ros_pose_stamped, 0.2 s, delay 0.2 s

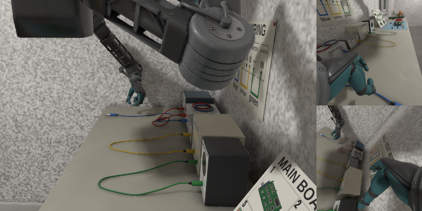R 390 -96 464, 8 -10 -99, 60 80 -3, 96, tips 15 -12 123, 21 106 124, 4 106 125, -13 107 122. L 278 509 66, -37 -20 -91, -46 89 0, 15, tips 17 -26 106, 17 -68 108, 6 -43 74, -10 -40 66. Base. Camera 59 -849 495, 25 92 -30, 97 -25 2
right_pose: {position: {x: 0.3902, y: -0.0961, z: 0.4640}, orientation: {x: 0.313, y: 0.947, z: -0.036, w: 0.056}}
right_gripper: {position: 0.0960}
right_thumb: {thumb_x: 0.0150, thumb_y: -0.0120, thumb_z: 0.1231}
right_index: {index_x: 0.0211, index_y: 0.1057, index_z: 0.1242}
right_middle: {middle_x: 0.0040, middle_y: 0.1063, middle_z: 0.1253}
right_ring: {ring_x: -0.0125, ring_y: 0.1067, ring_z: 0.1216}
left_pose: {position: {x: 0.2781, y: 0.5088, z: 0.0662}, orientation: {x: 0.230, y: -0.949, z: 0.053, w: 0.210}}
left_gripper: {position: 0.0147}
left_thumb: {thumb_x: 0.0173, thumb_y: -0.0259, thumb_z: 0.1061}
left_index: {index_x: 0.0171, index_y: -0.0678, index_z: 0.1076}
left_middle: {middle_x: 0.0063, middle_y: -0.0432, middle_z: 0.0737}
left_ring: {ring_x: -0.0099, ring_y: -0.0405, ring_z: 0.0656}
base: {forward: 0.0000, left: 0.0000, turn_left: 0.000}

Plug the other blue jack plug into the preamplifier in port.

right_pose: {position: {x: 0.3904, y: -0.0959, z: 0.4642}, orientation: {x: 0.313, y: 0.947, z: -0.036, w: 0.056}}
left_pose: {position: {x: 0.2430, y: 0.5385, z: 0.0524}, orientation: {x: -0.011, y: -0.976, z: -0.003, w: 0.219}}
left_gripper: {position: 0.0149}
left_thumb: {thumb_x: 0.0167, thumb_y: -0.0261, thumb_z: 0.1064}
left_index: {index_x: 0.0170, index_y: -0.0682, index_z: 0.1080}
left_middle: {middle_x: 0.0063, middle_y: -0.0432, middle_z: 0.0735}
left_ring: {ring_x: -0.0099, ring_y: -0.0405, ring_z: 0.0657}
